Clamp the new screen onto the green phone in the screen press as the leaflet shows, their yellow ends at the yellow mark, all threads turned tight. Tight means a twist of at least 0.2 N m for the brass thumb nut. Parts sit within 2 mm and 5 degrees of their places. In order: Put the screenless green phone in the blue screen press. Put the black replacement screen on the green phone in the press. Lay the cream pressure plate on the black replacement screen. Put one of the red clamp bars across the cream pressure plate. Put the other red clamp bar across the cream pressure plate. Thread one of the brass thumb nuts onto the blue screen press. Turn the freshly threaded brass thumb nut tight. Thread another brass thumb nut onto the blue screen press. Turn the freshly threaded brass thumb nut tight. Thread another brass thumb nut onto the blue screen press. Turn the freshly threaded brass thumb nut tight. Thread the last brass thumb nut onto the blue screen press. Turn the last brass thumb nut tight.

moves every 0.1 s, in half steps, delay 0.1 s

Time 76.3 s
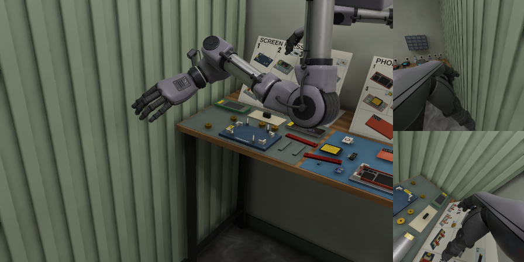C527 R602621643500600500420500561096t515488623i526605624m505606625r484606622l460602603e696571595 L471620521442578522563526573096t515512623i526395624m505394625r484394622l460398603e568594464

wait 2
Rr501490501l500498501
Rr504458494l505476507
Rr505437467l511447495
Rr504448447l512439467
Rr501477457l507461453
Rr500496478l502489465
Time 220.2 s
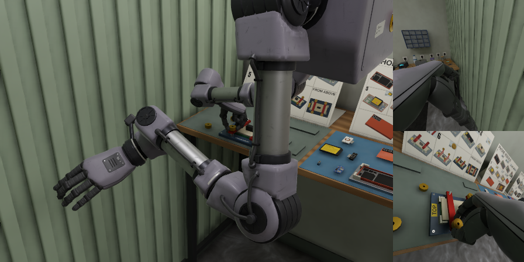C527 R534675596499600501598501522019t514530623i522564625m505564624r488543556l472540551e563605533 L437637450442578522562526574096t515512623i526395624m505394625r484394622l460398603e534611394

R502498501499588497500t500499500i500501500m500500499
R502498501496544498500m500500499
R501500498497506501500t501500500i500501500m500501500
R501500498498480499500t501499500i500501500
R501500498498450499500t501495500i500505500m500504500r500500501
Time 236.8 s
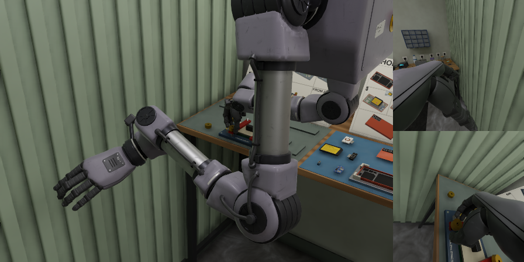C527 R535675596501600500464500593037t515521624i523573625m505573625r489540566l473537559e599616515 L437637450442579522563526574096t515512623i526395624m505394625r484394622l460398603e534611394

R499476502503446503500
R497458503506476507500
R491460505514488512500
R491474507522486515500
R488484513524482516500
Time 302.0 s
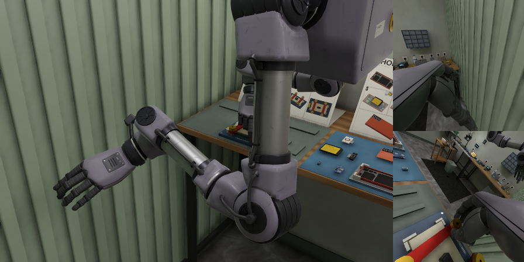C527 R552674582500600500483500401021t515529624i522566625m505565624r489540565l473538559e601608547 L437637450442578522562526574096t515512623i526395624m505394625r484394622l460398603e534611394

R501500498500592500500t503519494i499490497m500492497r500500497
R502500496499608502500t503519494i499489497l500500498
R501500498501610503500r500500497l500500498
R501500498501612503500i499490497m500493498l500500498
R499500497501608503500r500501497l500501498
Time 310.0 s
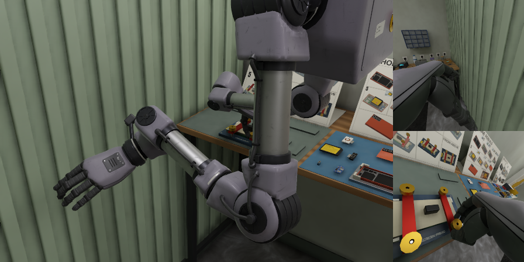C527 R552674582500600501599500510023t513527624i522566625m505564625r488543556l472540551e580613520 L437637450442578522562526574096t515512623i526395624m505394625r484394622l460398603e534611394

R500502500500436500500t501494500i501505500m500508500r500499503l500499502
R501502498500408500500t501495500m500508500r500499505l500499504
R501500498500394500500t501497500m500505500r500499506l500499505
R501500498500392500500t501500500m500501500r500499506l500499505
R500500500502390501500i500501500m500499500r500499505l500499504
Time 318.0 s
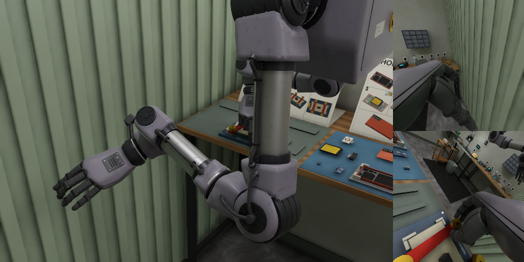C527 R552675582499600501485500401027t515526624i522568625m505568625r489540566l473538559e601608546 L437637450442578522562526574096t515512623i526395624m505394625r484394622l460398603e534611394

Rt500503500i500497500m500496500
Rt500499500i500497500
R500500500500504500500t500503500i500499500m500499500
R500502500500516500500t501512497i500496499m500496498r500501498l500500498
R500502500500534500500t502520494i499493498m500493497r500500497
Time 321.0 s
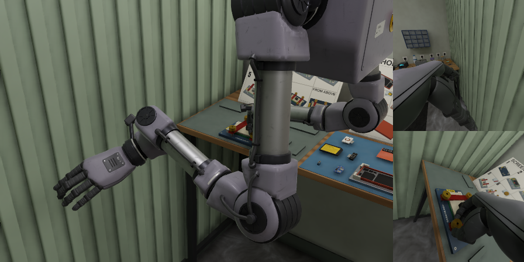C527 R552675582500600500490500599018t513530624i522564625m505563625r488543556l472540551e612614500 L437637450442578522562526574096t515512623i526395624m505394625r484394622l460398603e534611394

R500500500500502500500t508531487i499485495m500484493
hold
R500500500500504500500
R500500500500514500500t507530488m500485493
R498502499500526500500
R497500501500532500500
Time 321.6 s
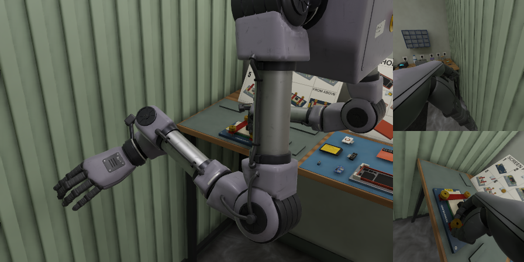C527 R553675582500600501495499600018t513530624i522564625m505562625r488543555l472540551e611614500 L437637450442578522562526574096t515512623i526395624m505394625r484394622l460398603e534611394

R497500501500528500500
R498500499500518500500t509529488
hold
Rt510529489
Rm500486494
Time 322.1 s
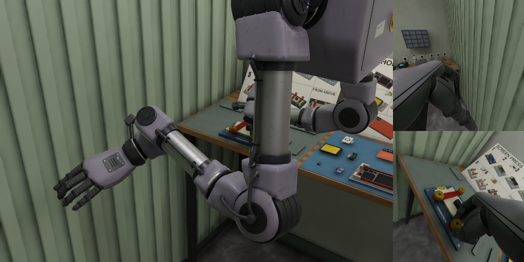C527 R552675582500600501514499599018t512530624i522564625m505562625r488543555l472540551e606615499 L437637450442578522562526574096t515512623i526395624m505394625r484394622l460398603e534611394

R497500501500504500500
R497500501500516500500
R497500501500526500500
R497500501500520500500
hold
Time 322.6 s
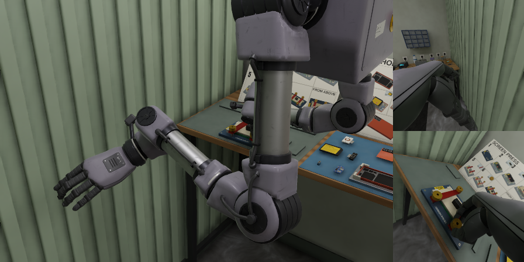C527 R553675582500600501523499597018t513530624i522564625m505562625r488543555l472540551e604615500 L437637450442578522562526574096t515512623i526395624m505394625r484394622l460398603e534611394

Rt511529489
hold
R497500501500504500500
R497500501500512500500
R497500501499516502500
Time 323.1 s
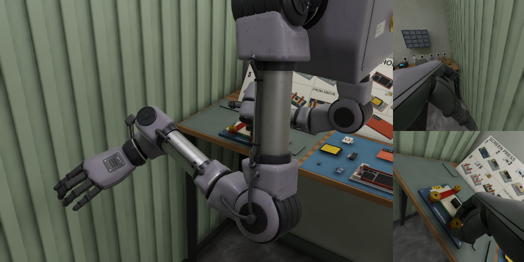C527 R553675582500600500527499596018t514530624i522564625m505562625r488543555l472540551e603615500 L437637450442579522563526574096t515512623i526395624m505394625r484394622l460398603e534611394

R497500501500512500500
R497500501500506500500
Rt510528489i499486495m500488495
hold
Rt508520494i499490497m500492497
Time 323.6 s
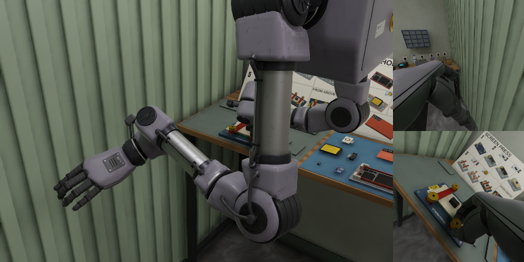C527 R553675582500600500534500594018t514530624i522564625m505561625r488543555l472540551e601615501 L437637450442579522562526574096t515512623i526395624m505394625r484394622l460398603e534611394

R497500501500504500500t502506499i500497499m500497499
Rt500499500i500501500m500500499
Rm500501500
Rt501500500i500501500
Rt501500500i500501500m500501500
Rt501497500i500503500m500503500
R498500499500498500500t502493499i501507500m500508499r500498503l500499503
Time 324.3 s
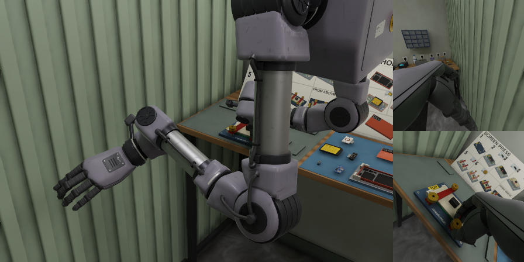C527 R552675582500600500535500593023t513527625i522566625m505564625r488543555l472540551e601615501 L437637450442578522562526574096t515512623i526395624m505394625r484394622l460398603e534611394

R498494499t502492500i501507500m500510500r500497506l500499504
R500470500t501496500i500504500m500506500r500498507l500499504
R502442501502498501500r500499506l500499505
R505426498504492502500i500499500r500499505
R511428494506484502500t500498500i500502500m500502500l500499503
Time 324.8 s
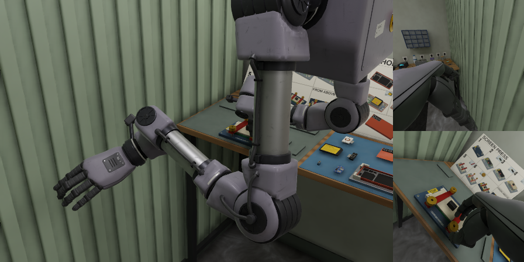C527 R552668582500600501534499594037t515520624i523573625m505573625r489541563l473539556e601615500 L437637450442578522562526574096t515512623i526395624m505394625r484394622l460398603e534611394

R515442491507474503500t500495500i501505500m500505500r500500502
R517460490509468504500t500491500i501509500m500509500
R518468488514466503500t500489500i501510500m500510500l500500501
R520472489514468503500t500489500i501511500m500511500
R518474488514468503500t500489500i501511500m500511500
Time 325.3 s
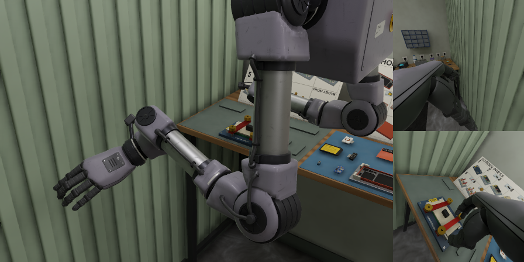C527 R556654580496600508512492599053t515513624i524581625m505581625r489540566l473538559e610613492 L437637450442579522563526574096t515512623i526395624m505394625r484394622l460398603e534611394

R519474490514466503500t500490500i501510500m500510500
R517474490513466501500
R517472490513466501500
R518474488514468502500
R520474489515468500500
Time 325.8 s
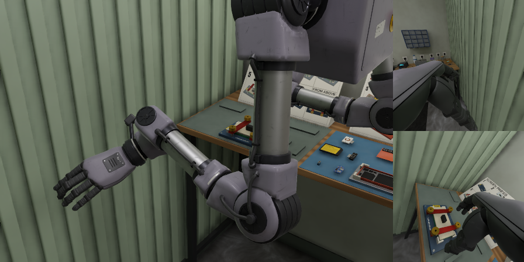C527 R560647578491598517484482597079t515500624i525594625m505594625r489540566l473538560e626608487 L437637450442579522563526574096t515512623i526395624m505394625r484394622l460398603e534611394

R517476490513472499500
R515478491513474499500
R512482492511478500500
R509486495507484499500
R505492498504490500500
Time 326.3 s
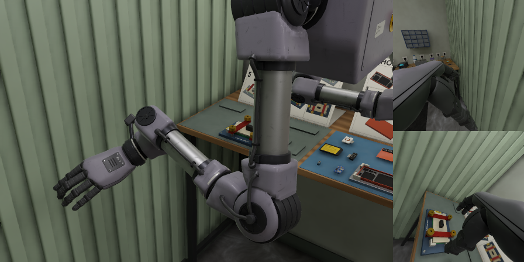C527 R564640575486595527458469586080t515499624i525594625m505594625r489540566l473538560e641601487 L437637450442579522563526574096t515512623i526395624m505394625r484394622l460398603e534611394

hold
R500500500
hold
hold
hold
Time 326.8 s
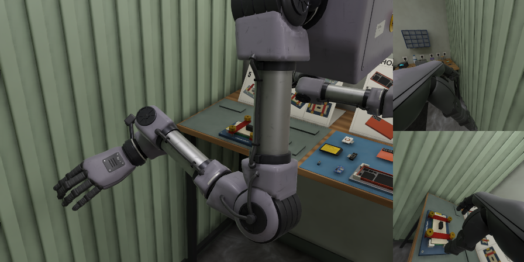C527 R565639575484595528454468583080t515499624i525594625m505594625r489540566l473538560e644600488 L437637450442578522562526574096t515512623i526395624m505394625r484394622l460398603e534611394

hold
hold
hold
hold
hold
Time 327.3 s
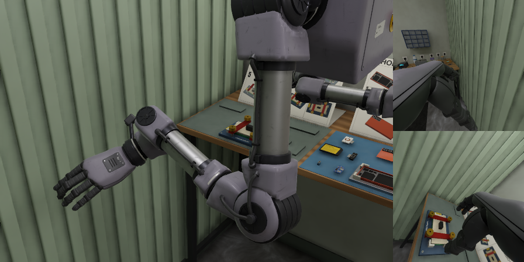C527 R565639575484595528454468583080t515499624i525594625m505594625r489540566l473538560e644600488 L437637450442578522562526574096t515512623i526395624m505394625r484394622l460398603e534611394

hold
hold
hold
hold
hold
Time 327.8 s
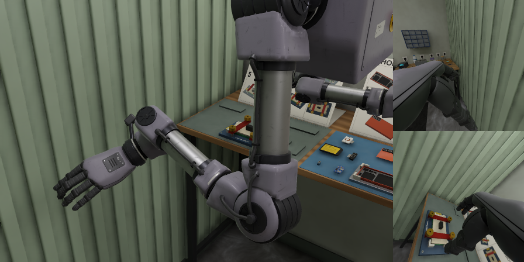C527 R565639575484595528454468583080t515499624i525594625m505594625r489540566l473538560e644600488 L437637450442578522562526574096t515512623i526395624m505394625r484394622l460398603e534611394

done
